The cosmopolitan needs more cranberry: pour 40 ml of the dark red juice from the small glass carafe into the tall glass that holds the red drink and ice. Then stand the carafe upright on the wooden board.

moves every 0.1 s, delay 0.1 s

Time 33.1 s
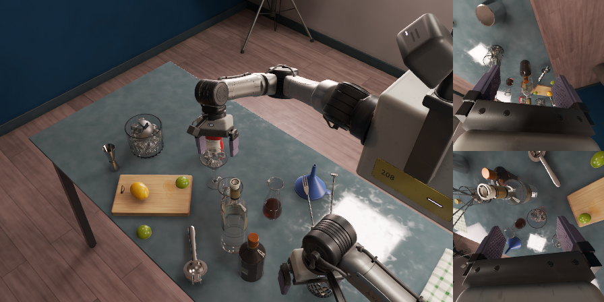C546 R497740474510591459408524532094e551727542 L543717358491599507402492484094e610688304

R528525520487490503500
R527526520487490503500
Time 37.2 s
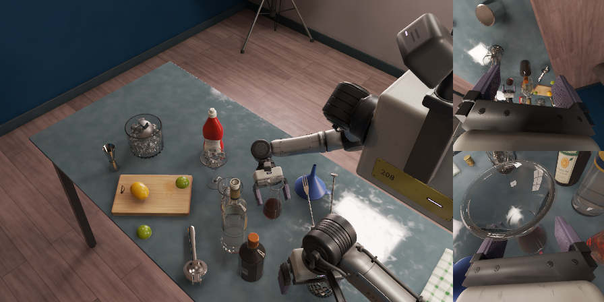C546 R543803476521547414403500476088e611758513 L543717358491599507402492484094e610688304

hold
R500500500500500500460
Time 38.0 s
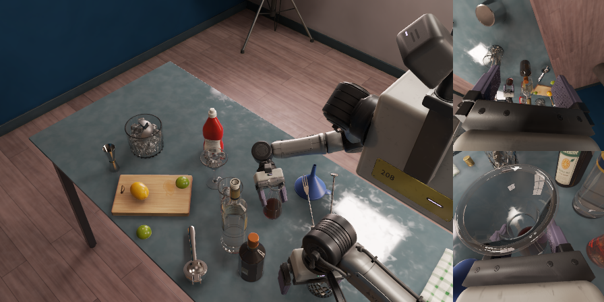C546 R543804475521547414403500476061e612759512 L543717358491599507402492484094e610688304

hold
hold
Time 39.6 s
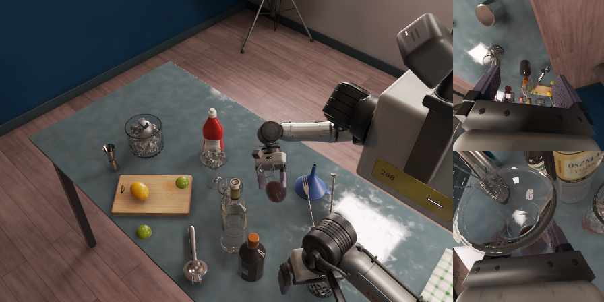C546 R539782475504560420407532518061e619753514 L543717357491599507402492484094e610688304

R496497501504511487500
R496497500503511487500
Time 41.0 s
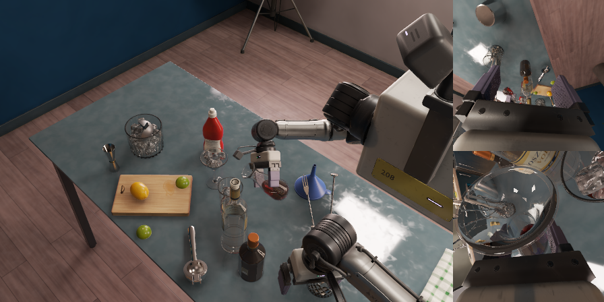C546 R534780475504564423441563550061e614754517 L543717358491599507402492484094e610688304

R499501500500500496500e496503499
R499503500500500493500
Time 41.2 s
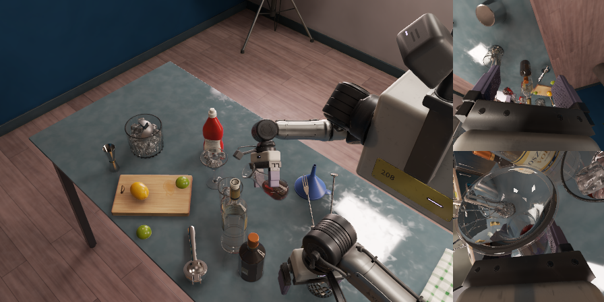C546 R534780475504564423441563550061e614754517 L543717358491599507402492484094e610688304

R497504500500500489500
R497504500500500486500
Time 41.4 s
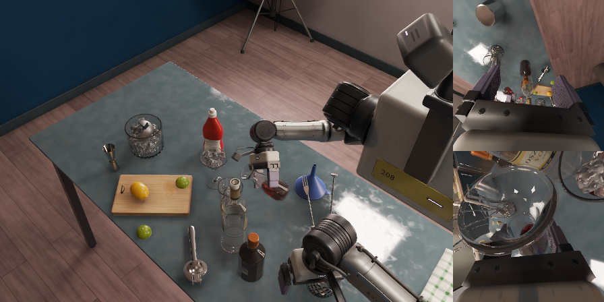C546 R534781474507564423445567550061e612755516 L543717357491599507402492484094e610688304

R496503500500500484500
R496502500500500484500
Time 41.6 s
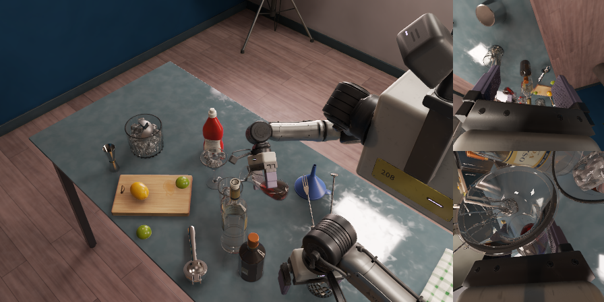C546 R533782474514563423453572550061e609755518 L543717358491599507402492484094e610688304

R496501501500499484500
R496499501500499484500e478495515
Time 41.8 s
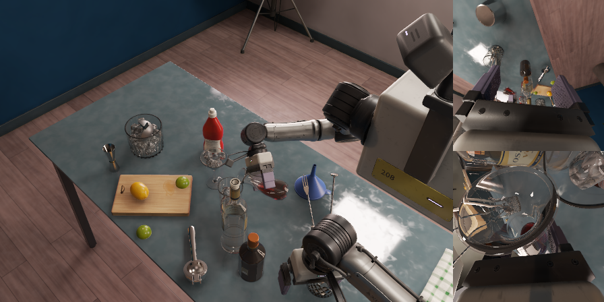C546 R533783474521561423461577550061e605756520 L543717358491599507402492484094e610688304

R496497501500500484500e479489520
R497495500500500485500e482490517
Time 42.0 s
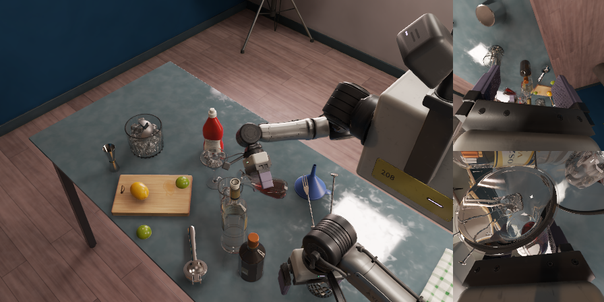C546 R532783474529558424470581550061e600755522 L543717357491599507402492484094e610688304

R499494500500500488500e487494510
R499494500500500491500
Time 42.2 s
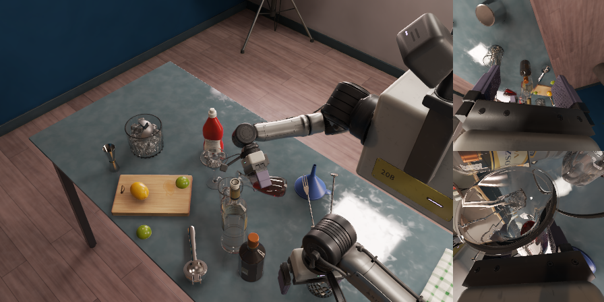C546 R531782475534555423479584550061e596753526 L543717358491599507402492484094e610688304

R500494500500500493500
R500495501500500494500
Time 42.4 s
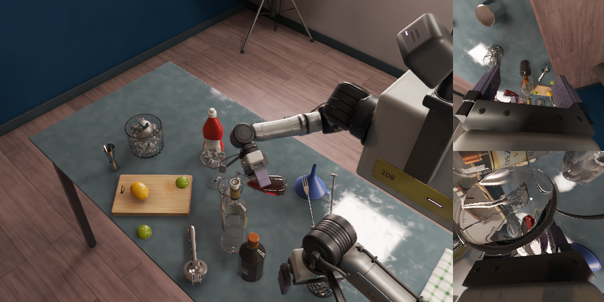C546 R531780475537553424483585550061e594752527 L543717357491599507402492484094e610688304

R500496500500500495500e494496506
R499496500500500495500e493493509
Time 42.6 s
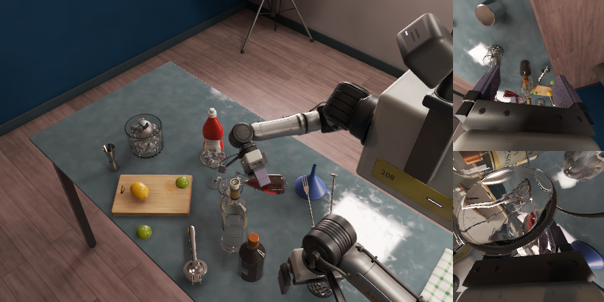C546 R531780475539551424487585550061e593752528 L543717358491599507402492484094e610688304

R499496500500500495500e493491510
R499496501500500496500e494491509
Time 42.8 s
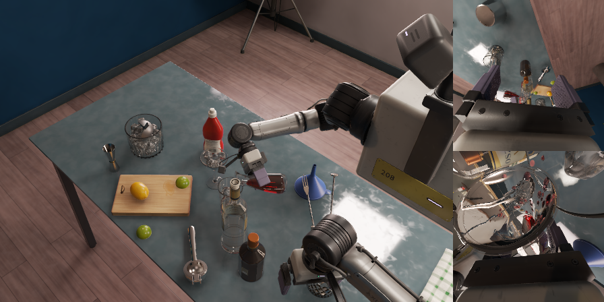C546 R531779474541550424490586550061e591751530 L544717358491599507402492484094e610689304

R500496501500500496500e495493507
R500497500500500497500e496497504
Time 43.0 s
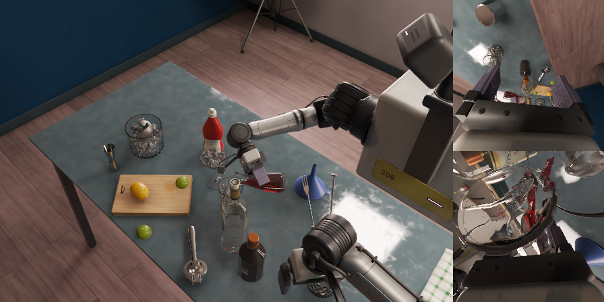C546 R531778475542549424492586550061e590749531 L543717358491599507402492484094e610688304

R499497500499500497500
R499497500499500497500
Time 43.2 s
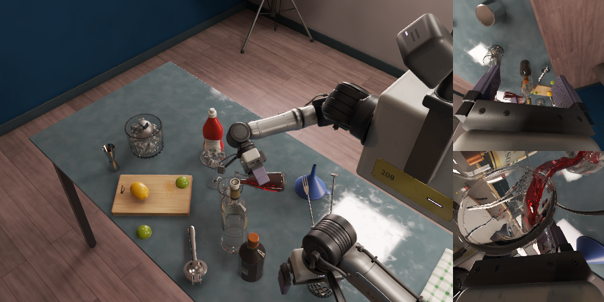C546 R531778475543548424494586550061e589748532 L543717358491599507402492484094e610688304

hold
R500498500500500499500
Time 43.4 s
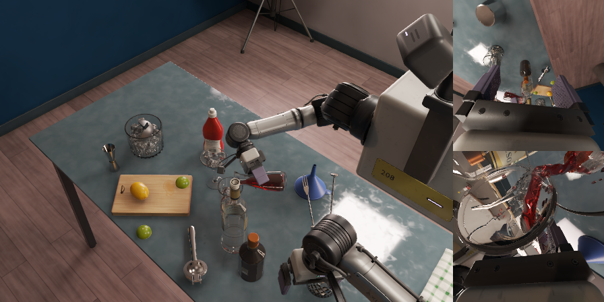C546 R531777475544546423496587550061e589748533 L543717358491599507402492484094e610689304

R500499500
hold
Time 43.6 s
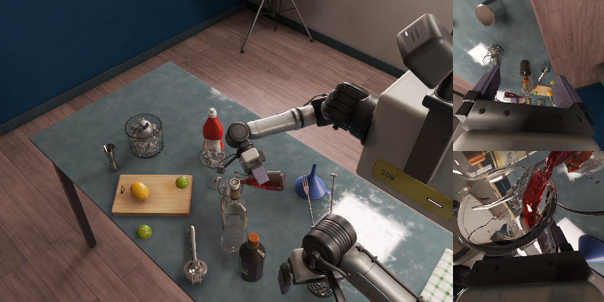C546 R531777475544546423496587550061e588748533 L543717358491599507402492484094e610689304

hold
hold
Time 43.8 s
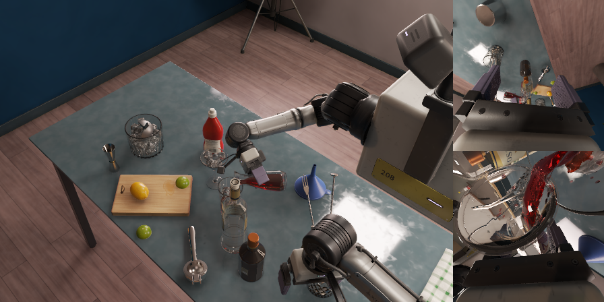C546 R531777475544546423496587550061e588748533 L543717358491599507402492484094e610689304

hold
hold
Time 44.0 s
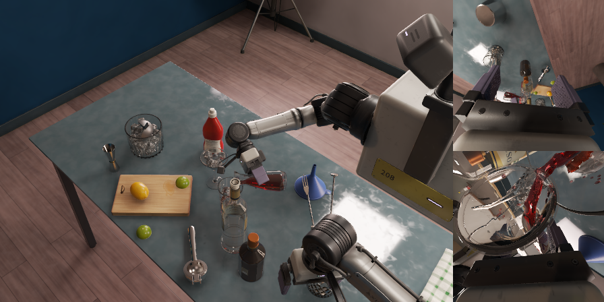C546 R531777475544546423496587550061e588748533 L543717358491599507402492484094e610689304

hold
hold
